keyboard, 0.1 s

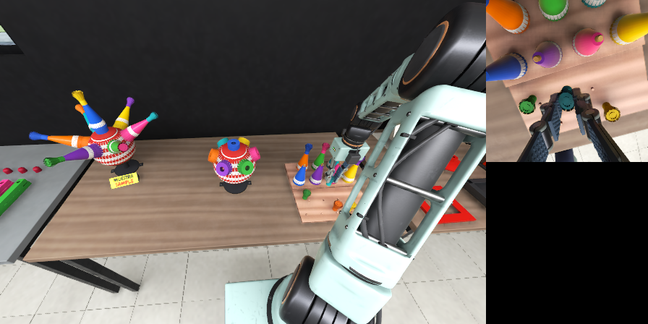R 358 555 461, 0 100 1, 100 0 3, 19. Base. Camera 661, 0 71 70, 100 0 0

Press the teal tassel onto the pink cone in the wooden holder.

> d7 r19 w9 x4
